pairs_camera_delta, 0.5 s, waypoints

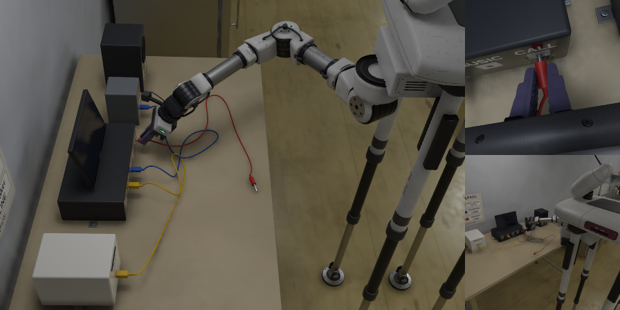R -274 -52 1778, -63 54 55, -1 -72 70, 12. Base. Camera 1304, 4 -70 -72

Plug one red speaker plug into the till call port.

position x=-17 y=-1 z=-1 rotation rx=-0.1 ry=-0.8 rz=+0.5 grip=-12 | base forward=+0 left=+0 turn_left=+0.0
